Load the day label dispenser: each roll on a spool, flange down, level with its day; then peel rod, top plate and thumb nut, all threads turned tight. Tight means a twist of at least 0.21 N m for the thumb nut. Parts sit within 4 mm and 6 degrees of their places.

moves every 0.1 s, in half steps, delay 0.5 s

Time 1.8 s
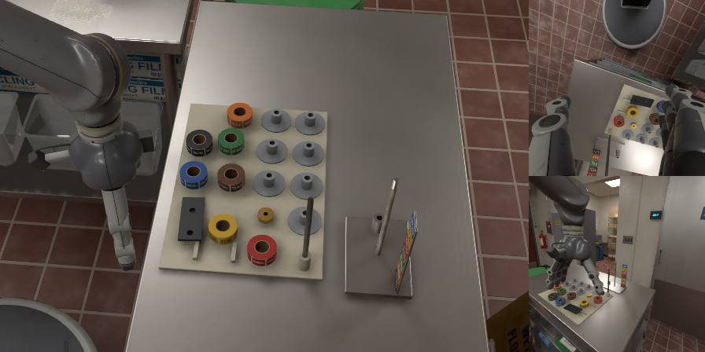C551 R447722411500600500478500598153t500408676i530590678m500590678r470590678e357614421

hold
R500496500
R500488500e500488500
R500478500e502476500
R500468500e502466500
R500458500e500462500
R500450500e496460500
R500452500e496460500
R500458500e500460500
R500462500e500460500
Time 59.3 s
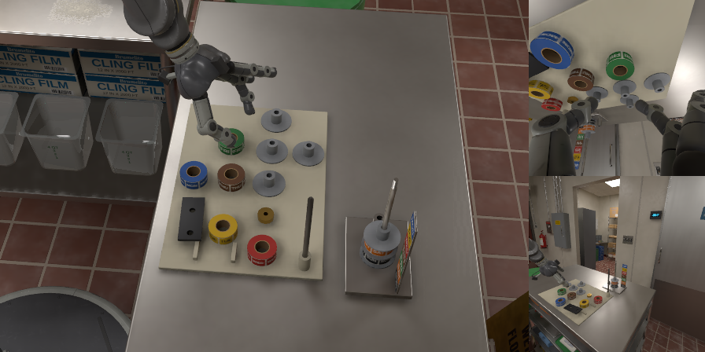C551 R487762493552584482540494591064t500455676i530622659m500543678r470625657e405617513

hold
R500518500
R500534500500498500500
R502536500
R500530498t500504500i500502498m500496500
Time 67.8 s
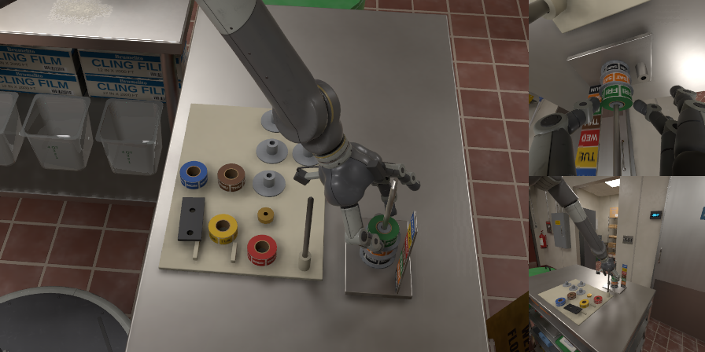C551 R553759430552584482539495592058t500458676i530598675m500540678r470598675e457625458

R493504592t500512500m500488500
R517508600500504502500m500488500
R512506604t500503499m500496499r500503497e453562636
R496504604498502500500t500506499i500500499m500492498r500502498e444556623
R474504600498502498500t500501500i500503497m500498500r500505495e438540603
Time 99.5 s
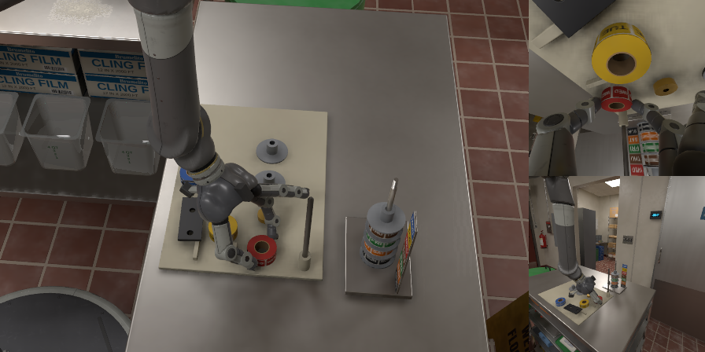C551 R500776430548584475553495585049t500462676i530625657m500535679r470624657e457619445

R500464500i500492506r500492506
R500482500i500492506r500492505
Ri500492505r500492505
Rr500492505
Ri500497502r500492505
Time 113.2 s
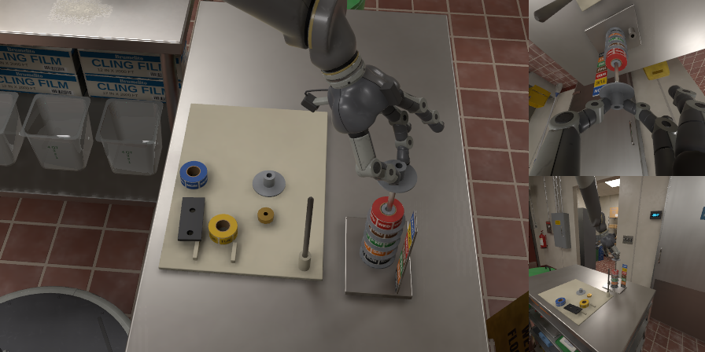C551 R553717430550584477549495587018t500479676i530594676m500520678r470594677e443600420

R500552500
R498562500
R500558500
R500546500
R498530500
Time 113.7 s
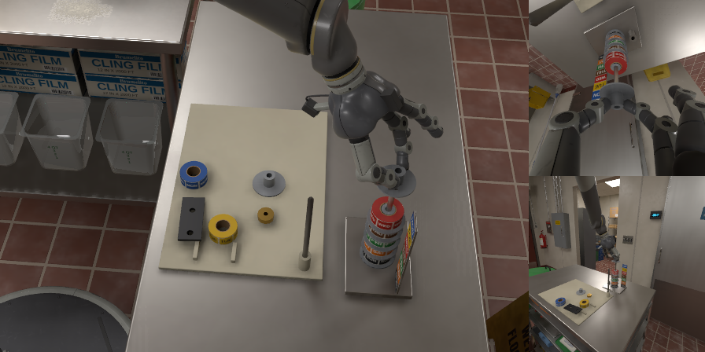C551 R553721430549584477549495587018t500479676i530594676m500520678r470594677e446602421

R498518500t500506498m500491497
Rt500502499m500497499
Rt500499500m500501500
Rt500498500m500502500
Rt500497500m500503500
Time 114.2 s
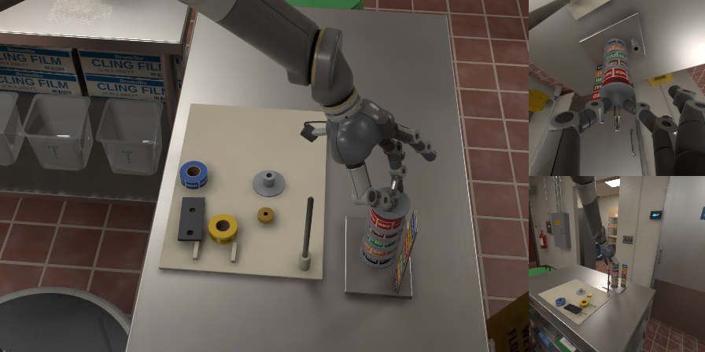C551 R554735430549584477549496587018t500478676i530594676m500520678r470594677e451610423

Rt500496500m500504500
Rt500495500i500513493m500504500r500515492
Ri500522488r500522487
R496498504r500523486
R474490516i500513491r500516489
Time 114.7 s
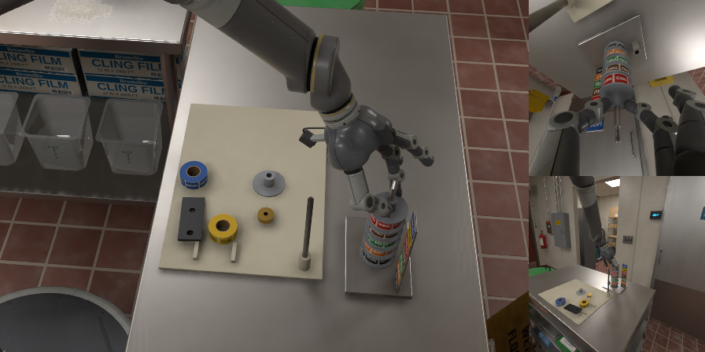C551 R553738430549584477549495587023t500477676i530594676m500522678r470594677e452611423

R451482531i500511492r500510492
R429482546i500509493r500505495
R418490557t500496500m500504500r500503497
R416496560t500487500m500512500r500505496
R416502558t500484500i500503497m500516500r500505496
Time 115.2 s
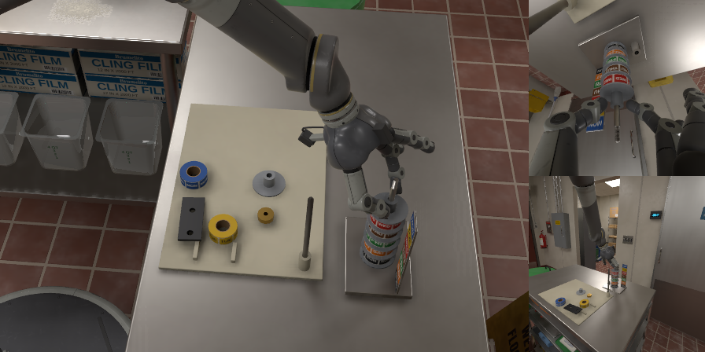C551 R552738430549584477549495587032t500472676i530614665m500526678r470617664e452611424

R411512550m500512500r500504496
R408522537r500501499
R408532519r500501499
R407542505m500501500r500503497e501502506
R411552489e515514491
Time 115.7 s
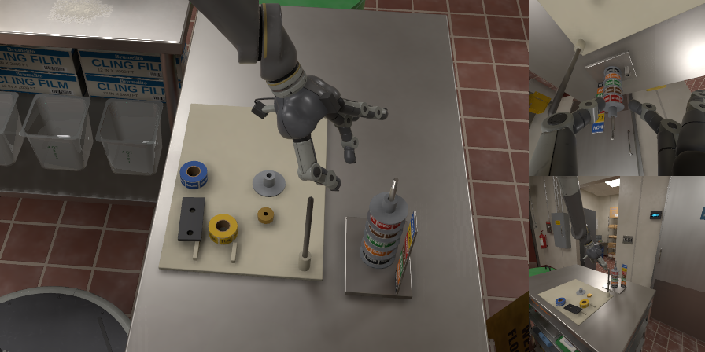C551 R534735443550584477549495587039t500468676i530621660m500530678r470621660e444599433

R416558476500500500500e523524486
R423560467e528532479
R425562465e535542473
R436564472e540552478
R449562483e542558486
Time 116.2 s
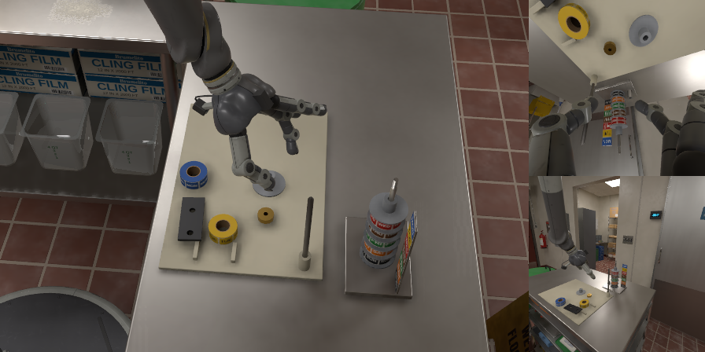C551 R505743450550584477549495587063t500456676i530622659m500542678r470623659e440595440

R465550491e533550491
R480532496
R490516499
hold
hold
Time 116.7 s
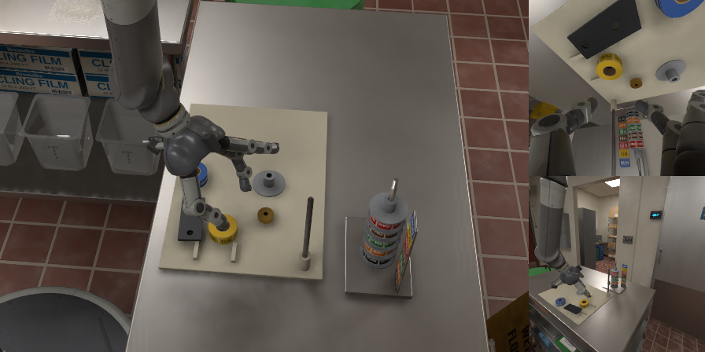C551 R485760442550584477549495587064t500455676i530622659m500542678r470622659e449605434

hold
R500516500
R500534500
R502538500
R502530498t500504500i500503497m500496500r500503498
R498518500t500505500m500495500
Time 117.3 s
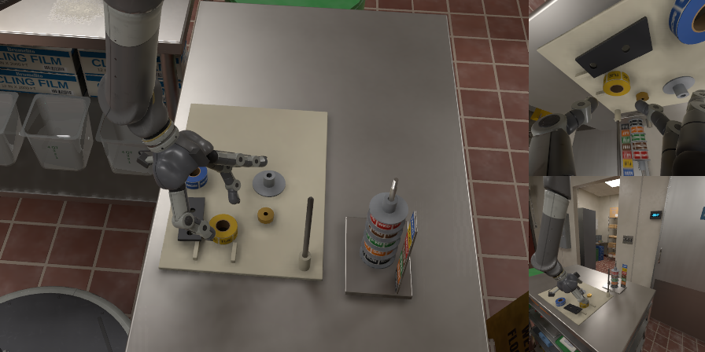C551 R482767441550584477549495587064t500455676i530622659m500542678r470622659e454613433

R498510500t500505500e505514492
R500506500t500505500i500503497m500495500
R500504500t500505500m500495500
R500502500t500505500m500495500
R500500500t500505500m500495500
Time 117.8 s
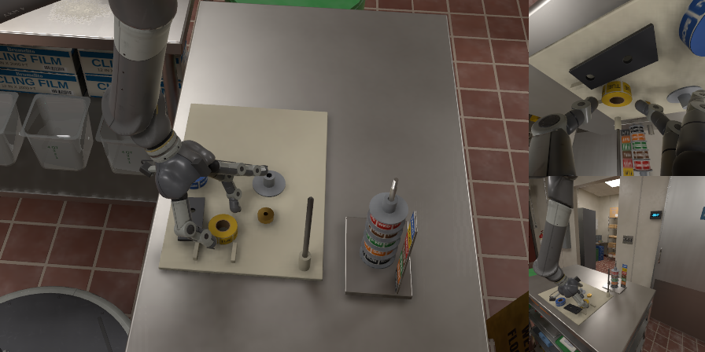C551 R482774441550584477549495587063t500456676i530622659m500542678r470623659e458620434

R500484500t500502499i500503497m500496499r500499501
R500466500t500505499i500501499m500491498r500495504
R500448500t500508498i500496503m500486496r500493506
R498440500500502500500t500509498i500493505r500492506e466440499
R500448500t500510498i500493505m500486497r500492506e470448495
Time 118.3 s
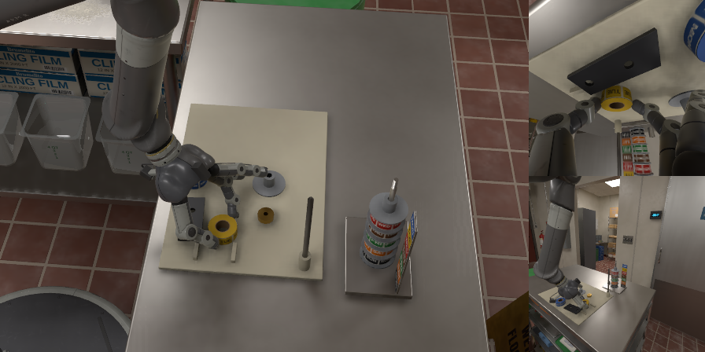C551 R482776441550584477549495587050t500462676i530621660m500535678r470624657e459623433

R500464500i500496503m500487497r500492506
R502482500i500499500r500492505
Ri500501499r500492505
R500500500i500501499r500492505
Rr500492505
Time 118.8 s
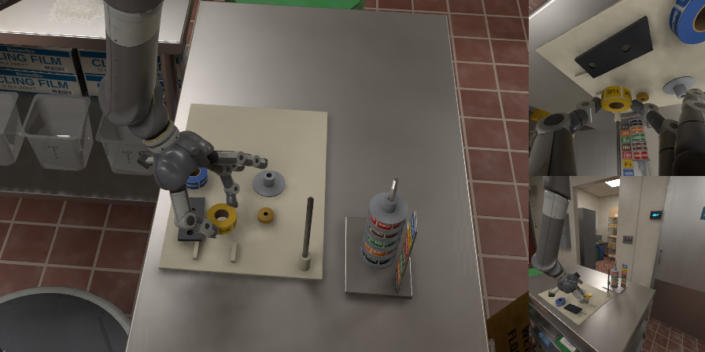C551 R482767441550584477549495587048t500463676i530616664m500533678r470620661e453612433

R502496500r500492505
R515472495r500491504
R529446491
R541426488
R551416487e434430498
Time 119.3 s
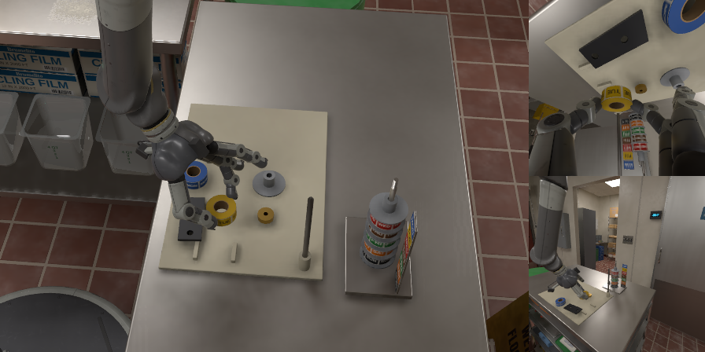C551 R482760441549584477549495587047t500463676i530604673m500534678r470608669e450607433

R562416486e436440498
R568422484e445452507
R576428485e459464510
R582434488e473478509
R586442488e487490505
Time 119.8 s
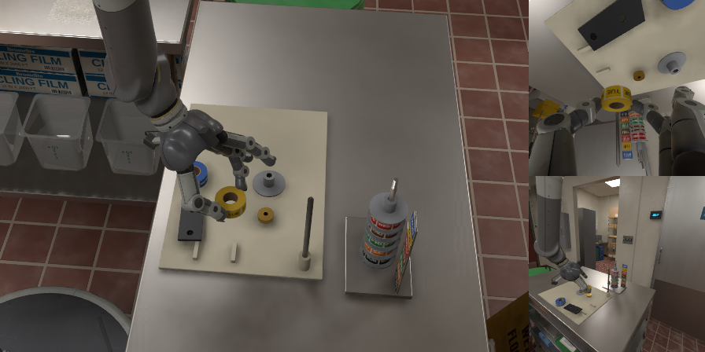C551 R488750440550584477549495587047t500463676i530603673m500534678r470595676e442596434

R590448486e501500494
R592454487
R594458485
R598466485500498500500
R598472485
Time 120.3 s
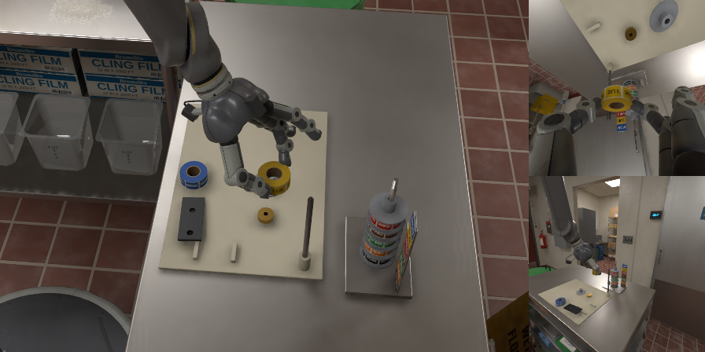C551 R507729436549584477549495587047t500463676i530603673m500534678r470595676e429584435

R592482485e543546452
R584490486e544554440
R562504486e536546459
R537516491
R514526501498500498500
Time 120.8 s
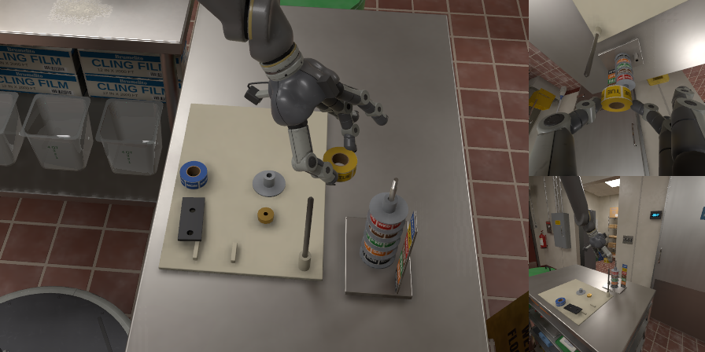C551 R534716433549584477549495587047t500463676i530603673m500534678r470595676e433588430

R502536504496500496500
R496550502493500487500
R492558503490500481500
R491548507490498483500e514508564
R493534507493498487500
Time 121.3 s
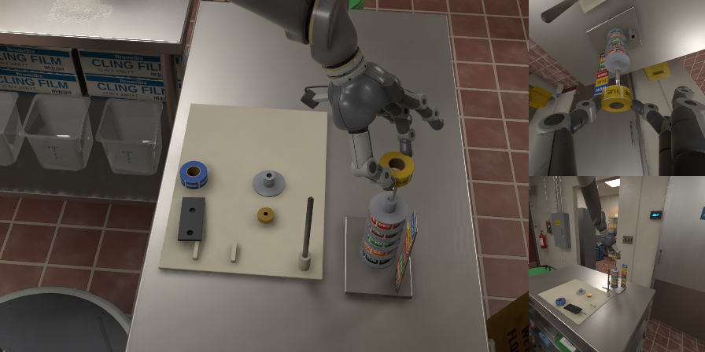C551 R553716429548584477549495587047t500463676i530603673m500534678r470595676e444600419

R496516504497500492500
R496506498
hold
hold
hold
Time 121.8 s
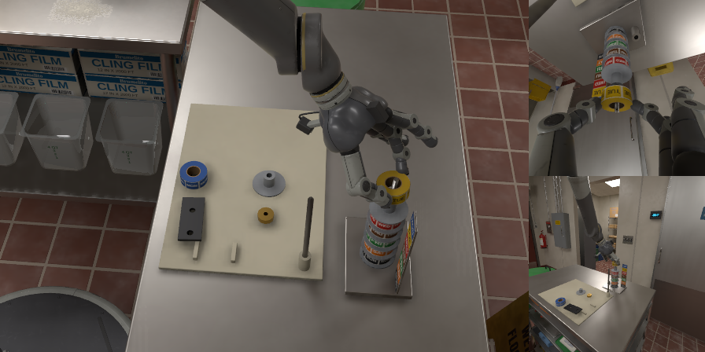C551 R553729430557577472549496587047t500463676i530603673m500534678r470595676e448604430

R500502500500500502500
R500506502
R500506502
R500504500
R502504498500500502500
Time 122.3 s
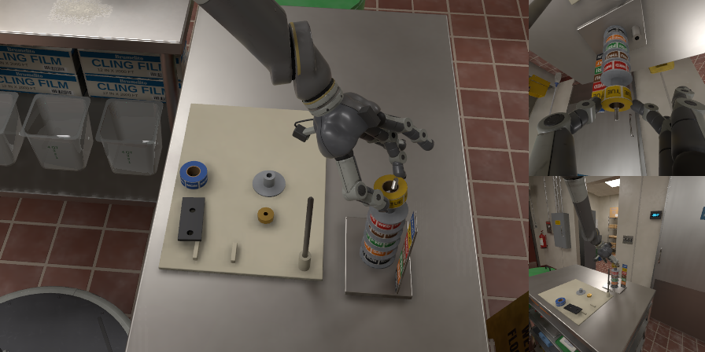C551 R552731430560574471549495587047t500463676i530603673m500534678r470595676e449605433

R504504496502500504500
R504504496505500509500
R504506496507500513500
R502508498507500515500
R502508498507500513500
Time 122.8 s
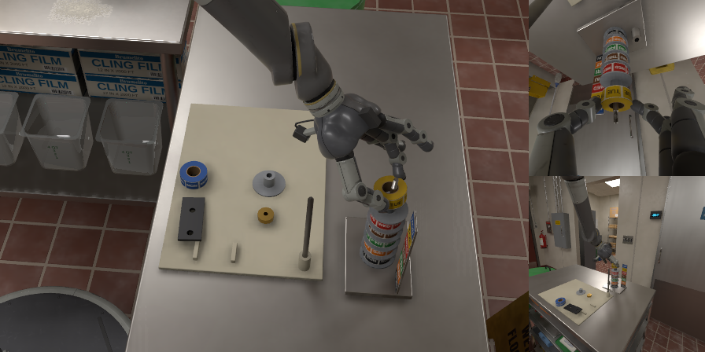C551 R552732431559575471549496587047t500463676i530603673m500534678r470595676e449605433

R502508500507498509500
R502510500506498505500
R500510498
R500510500
R500510500
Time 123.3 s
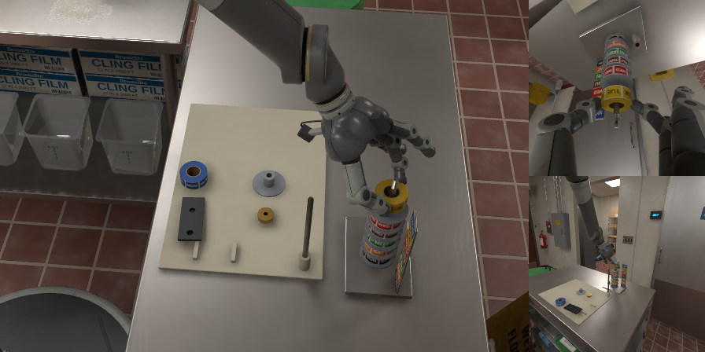C551 R553734430552581473549497587047t500463676i530603673m500534678r470595676e451608428

R500510500t500508498i500504497m500489498r500499501
Rt500503499i500502499m500496499r500500501
R500500502t500499500i500501500m500501500r500500499
R500496502t500498500m500502500r500500499
Rt500497500m500503500
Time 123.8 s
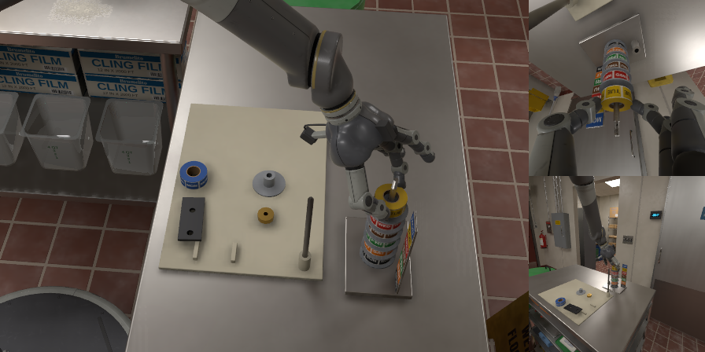C551 R554737430549584477548496587047t500463676i530603673m500534678r470595676e452610425

Rt500496500i500499500m500504500r500501500
Rt500495500i500510494m500505500r500511495
Ri500514490r500520489
R496500502i500515490
R475492514t500499500i500513490r500514490
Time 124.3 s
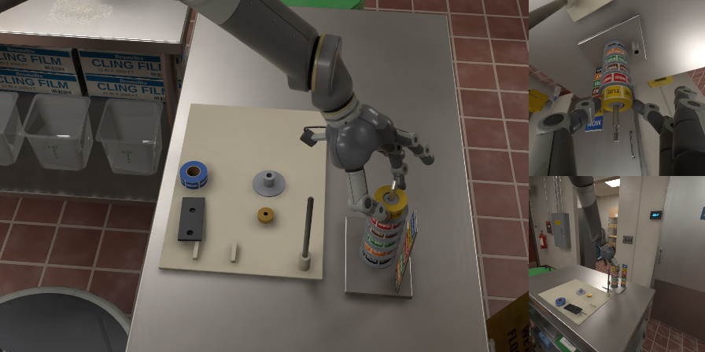C551 R554738430549584477548496587051t500462676i530603673m500536678r470594676e452611425

R449480531i500509493r500510493e475458530
R429472548i500506495r500508494e466448543
R418474559t500503500i500503497m500497500r500507494
R418478564t500512500m500488500
R421482567t500512500r500503498
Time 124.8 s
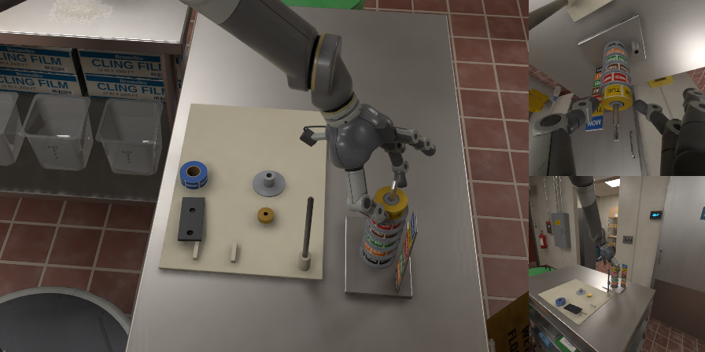C551 R553738430549584477548496587060t500457676i530615665m500541678r470611667e452610425

R425504569500502500500t500502500m500497500
R427532567t500506499i500501499m500493499r500497503
R436558560t500501500i500504496m500499500r500499501
R443574553t500505499i500503497m500494499r500499501
R447584549502500500500t500502500i500505496m500499500r500502498e535546537
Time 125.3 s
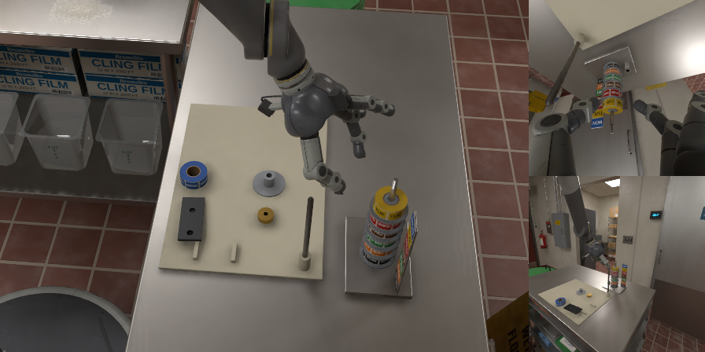C551 R534732443549584477548495588055t500460676i530622659m500538678r470623658e442597435

R451586546t500502500i500504496m500497500r500500499e539554534
R458584538i500504496m500501501e537560536
R465578533500500498500t500502500i500501499m500497500r500501499e533560533
R476558522t500501500i500502499m500501500
R485538513m500501500r500503497
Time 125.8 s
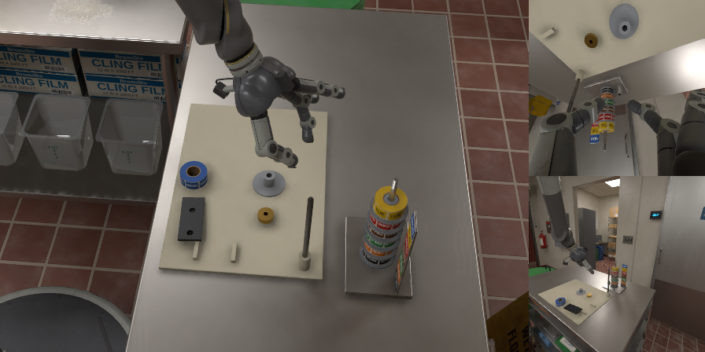C551 R515742460549584477549495587038t500468676i530620661m500529678r470624658e441597449

R491518505r500505496
R498506502
Rr500503497
Rr500504496
R500500498
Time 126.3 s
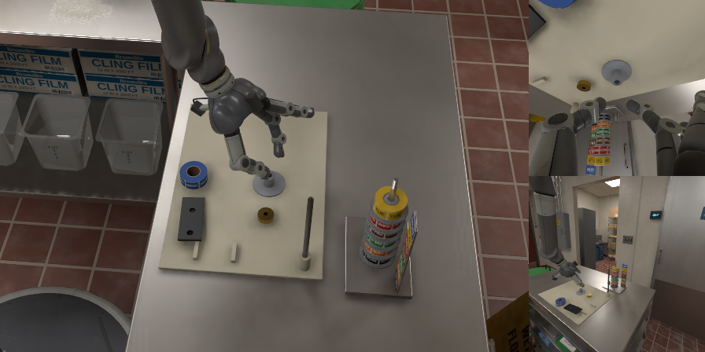C551 R504763470550583477549494587033t500470676i530625657m500526678r470620661e451613458

R500514500500500502500
R498530500
R500536500
R500532500t500503500m500497500r500504496
R500520500t500504500m500495500e510518497
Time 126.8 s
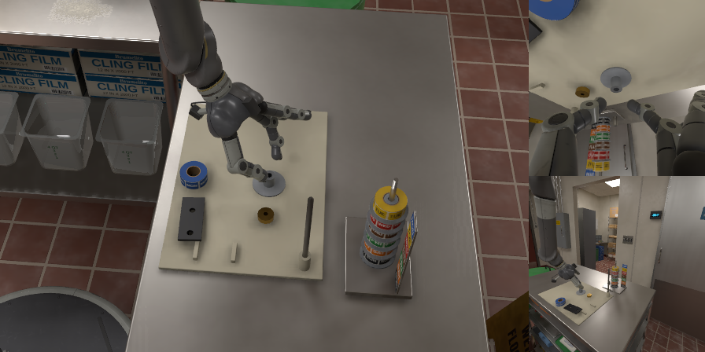C551 R503766471550583478549494587035t500470676i530623658m500528678r470621660e451615459

R498512500t500504500e509512493
R500506500t500504500m500495500e504506496
R500504500t500504500m500495500
R500502500t500504500
Rt500504500m500495500
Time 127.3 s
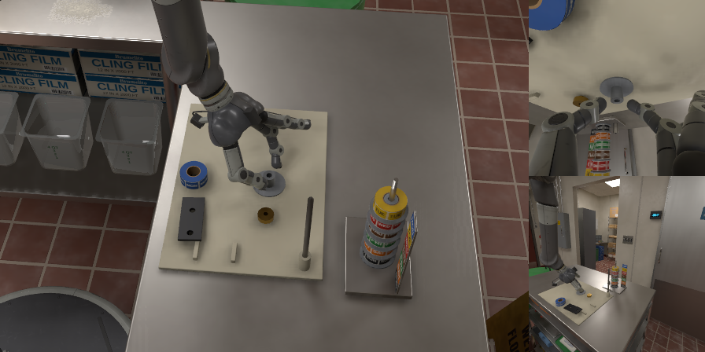C551 R503773471550584477549494587034t500471676i530623658m500528678r470621660e454621460

R500486500t500501500i500501499m500497499r500504496
R500468500t500503499i500499501m500492497r500502498
R500450500t500507497i500495504m500488495r500498502
R500440498t500508497i500491507m500488495r500495504
R500446500t500509497i500491507m500488496r500493505
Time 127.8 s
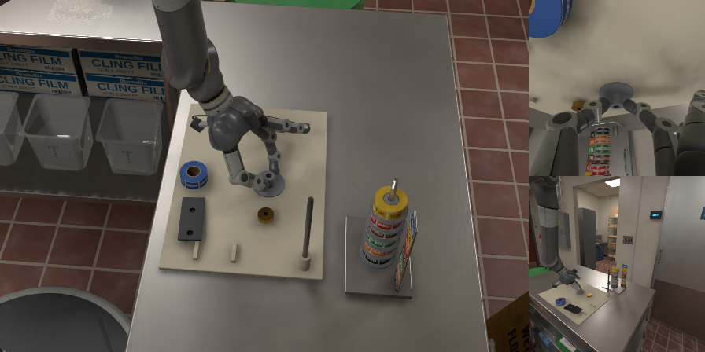C551 R503775471550584477549494587022t500476675i530623658m500521678r470620661e455623460

R500462500i500492506r500493505e483468490
R500480500i500492505r500493505
Ri500492505m500487496r500492505
Rt500507498i500492505r500494504
Ri500492505
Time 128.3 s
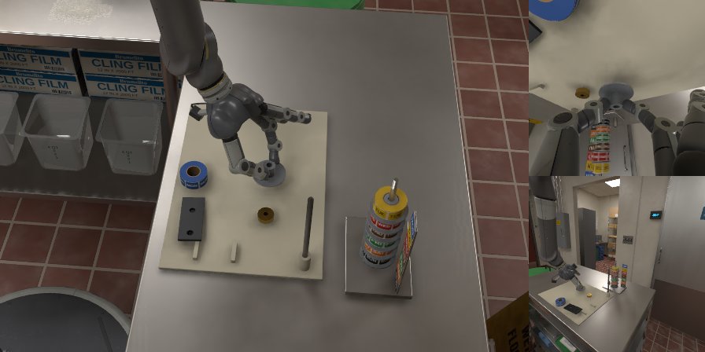C551 R503767471550584478549494587019t500477675i530620661m500519677r470618663e451614459

R502498498i500493504m500487495r500497502
R515480487i500496502r500499501
R531458473
R544442462i500498501r500501499
R553432455t500508497i500498501r500503498
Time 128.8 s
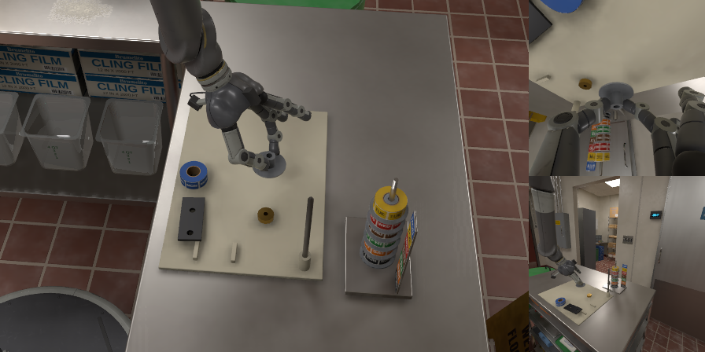C551 R503760471550584478549494587018t500478675i530606671m500519678r470606671e448609458

R555428455e474460455
R555428453
R555428453
R557426453
R555428453
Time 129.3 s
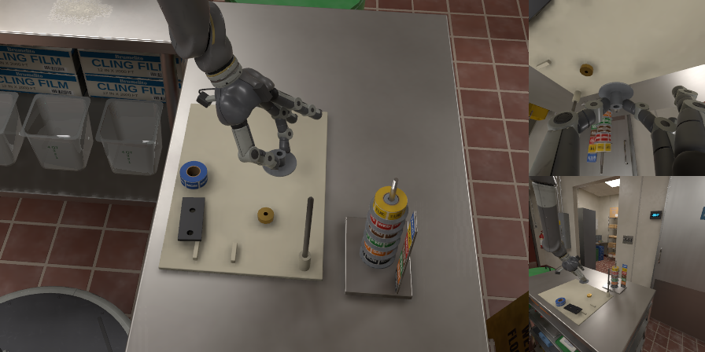C551 R509752466550584477549494587019t500477675i530599675m500519678r470605673e446604453

R557430453
R561436450
R565444446
R568458442
R568472440e519524448
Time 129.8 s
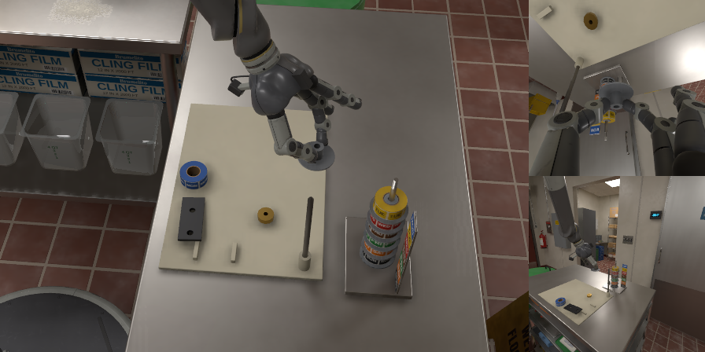C551 R525731453550584478549494587018t500477675i530598675m500519678r470605672e439594442

R559488449e523530446
R546502460e522530456
R526512476e519526474
R511518493e511518485
R502514500e507510495
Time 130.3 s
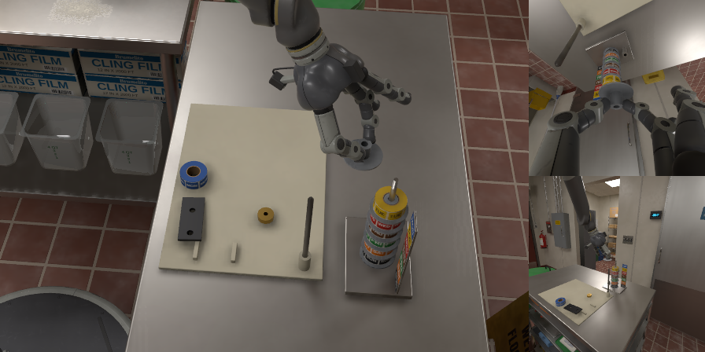C551 R540716440549584477549494587018t500477675i530598675m500519678r470605672e438592429

Re502502500
hold
hold
R500504500500500498500
R500506500
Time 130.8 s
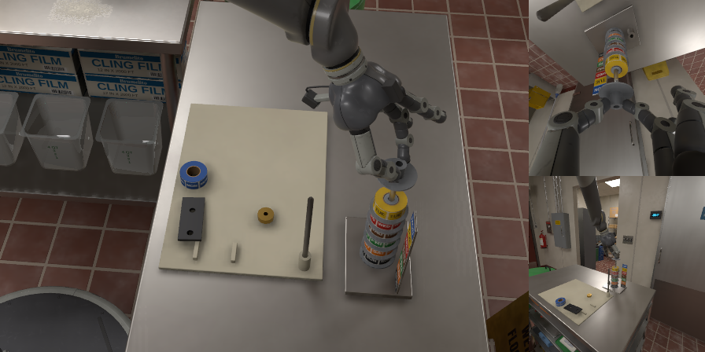C551 R553715430549584478549495587018t500477675i530598675m500519678r470605672e443600419

R500510502
R500516500
R500528500
R500538500
R500544500
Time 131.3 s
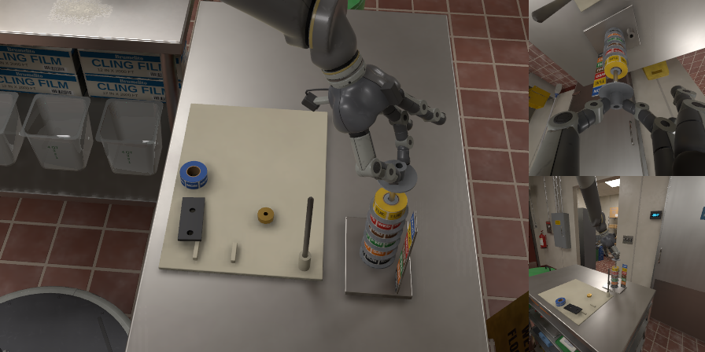C551 R553717430550584478549494587018t500477675i530598675m500519678r470605672e444600419

R500544500
R498534500
R498522500t500506498i500499500m500491497
Rt500502499m500497499r500501500
R500500500t500499500i500501500m500501500
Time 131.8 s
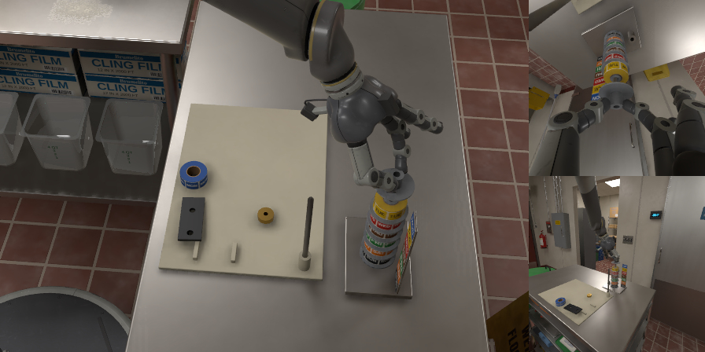C551 R553723430550584478549494587018t500477675i530598675m500519678r470605672e446603420

R500496502t500498500i500501500m500502500
Rt500497500m500503500r500500501
Rt500495500m500504500r500498502
Rt500495500i500513492m500505500r500509494
Rt500497500i500519488r500513490
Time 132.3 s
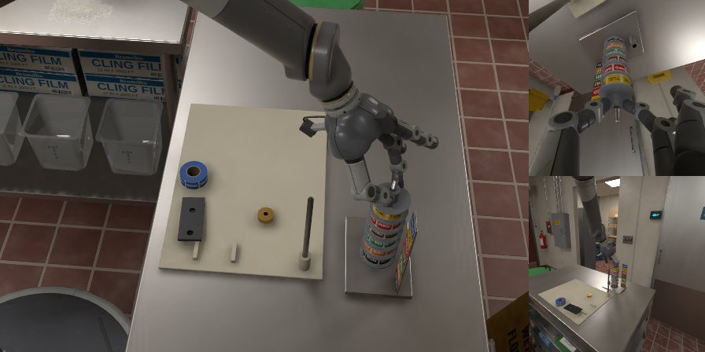C551 R553732430550584478549494587019t500477675i530597676m500519678r470605672e449607421

R496498502i500520487r500512492
R474490516i500514490
R449482533i500509493r500505496
R423492547498502500500i500505495r500508493
R411508550498504500500t500496500i500503497m500504500r500508493
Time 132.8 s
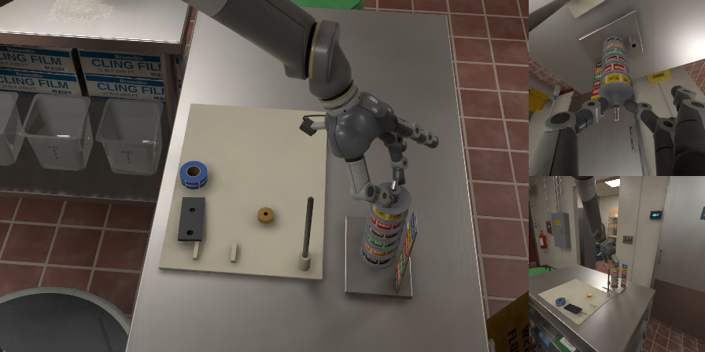C551 R553731430550584478549494587029t500473675i530600674m500524678r470605672e449607421

R411526550500506502500t500487500i500504496m500513500
R413538546500510502500t500484500i500505496m500516500
R411542544500510502500m500512500
R411542546500510502500t500493500
R411544546498510502500e506508539
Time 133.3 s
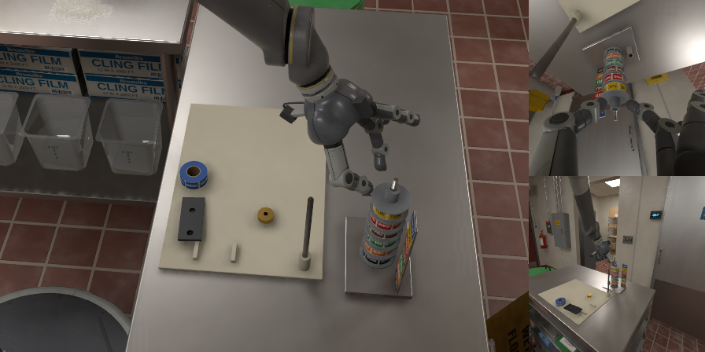C551 R543729436551583477549494587032t500471676i530622660m500526678r470619662e444600426

R411546546498510502500e510514539
R413544544500510502500e510516543
R413542544500510502500e510518547
R411544546500510500500e509522553
R411544546500510500500e511528557
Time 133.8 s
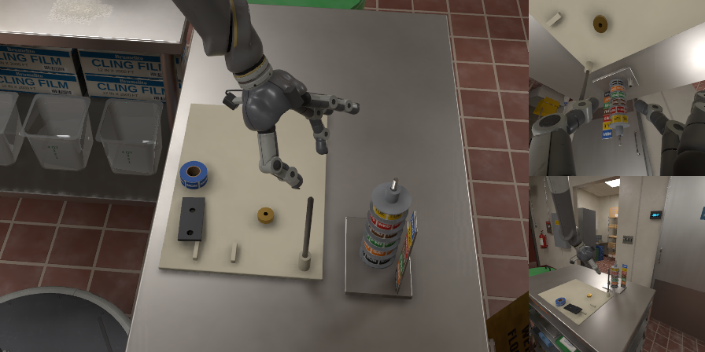C551 R517738449548584474556493583062t500457676i530624657m500542678r470624657e441596438

R413544546498510502500e510532559
R416544542498510502500
R422546539500508502500
R432544534
R452536524500502500500
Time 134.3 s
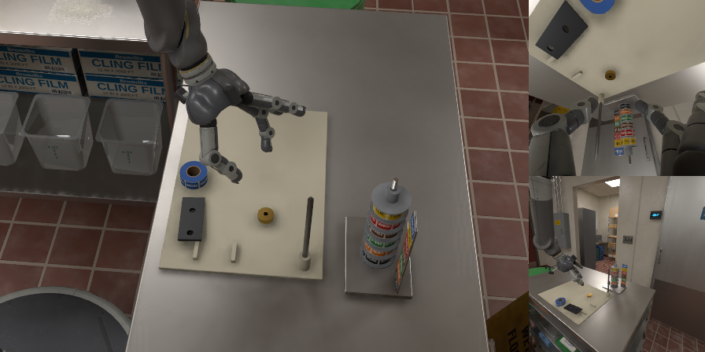C551 R492751461545584469564494577063t500456676i530625657m500542678r470624657e444601451

R473526513
R487512505
hold
R500500500
hold
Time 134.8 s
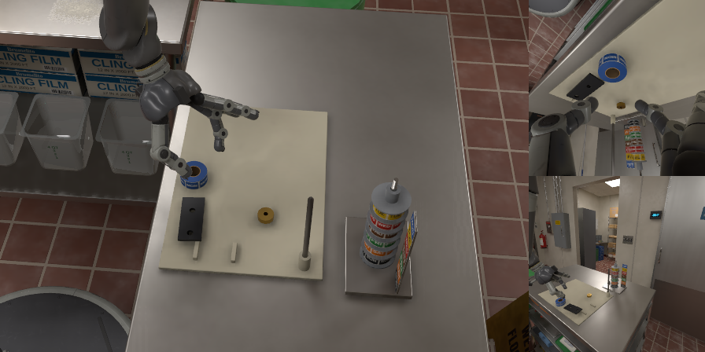C551 R472762471542584465569494572063t500456676i530625657m500542678r470624657e446611468

R500504500
R500518500500500502500
R500532500e518532504
R500534502e518536506
R500530502t500504500m500496500
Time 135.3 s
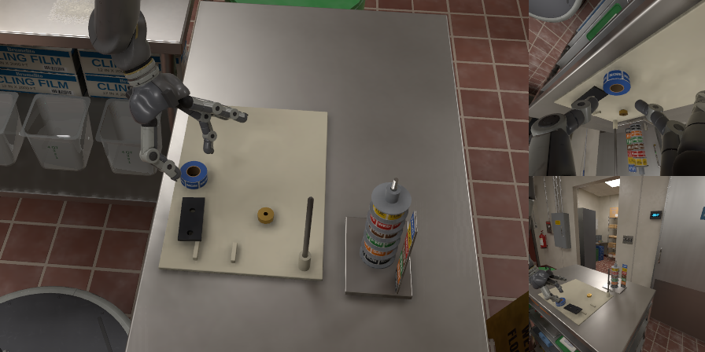C551 R466766474542584465570494571063t500456676i530625657m500542678r470624657e446614472

R500520500t500505500m500495500
R500512500m500495500
Rt500505500m500495500
R500502500t500505500m500494500
R500502500t500505500m500494500
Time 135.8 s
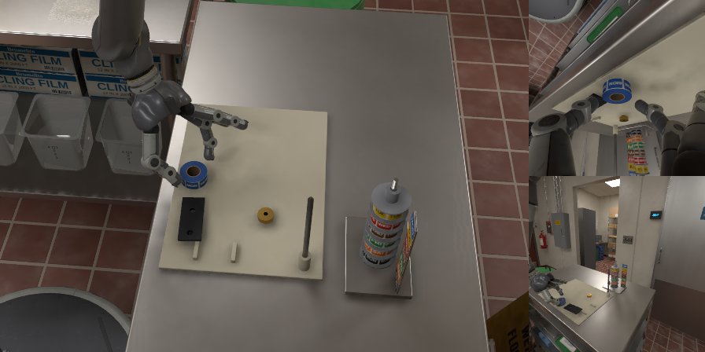C551 R466771474542584465570495571063t500456676i530625657m500542678r470624657e449620473

R500500500t500501500m500499500
R500486500t500503499i500498501m500494498r500499501
R500466500t500506499i500495505m500489497r500493506
R498448500t500509498i500493506m500485496
R500440500i500492506m500487497r500492506
